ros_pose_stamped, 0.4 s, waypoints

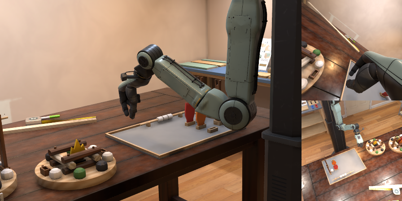R 519 82 1080, 6 -1 -100, 97 -22 6, 5, tips 19 39 149, 21 74 150, 8 53 89, -13 48 80. Base. Camera -618 1059 1504, 70 -67 -25, -70 -71 -5
pose: {position: {x: 0.5187, y: 0.0821, z: 1.0796}, orientation: {x: 0.781, y: 0.624, z: 0.019, w: 0.024}}
gripper: {position: 0.0053}
thumb: {thumb_x: 0.0190, thumb_y: 0.0388, thumb_z: 0.1486}
index: {index_x: 0.0212, index_y: 0.0737, index_z: 0.1503}
middle: {middle_x: 0.0082, middle_y: 0.0528, middle_z: 0.0892}
ring: {ring_x: -0.0134, ring_y: 0.0484, ring_z: 0.0796}
base: {forward: 0.0000, left: 0.0000, turn_left: 0.000}

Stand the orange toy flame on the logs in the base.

pose: {position: {x: 0.5138, y: -0.0680, z: 1.0819}, orientation: {x: 0.783, y: 0.620, z: 0.018, w: 0.029}}
gripper: {position: 0.0054}
thumb: {thumb_x: 0.0191, thumb_y: 0.0387, thumb_z: 0.1487}
index: {index_x: 0.0207, index_y: 0.0743, index_z: 0.1504}
middle: {middle_x: 0.0082, middle_y: 0.0529, middle_z: 0.0888}
ring: {ring_x: -0.0133, ring_y: 0.0485, ring_z: 0.0791}
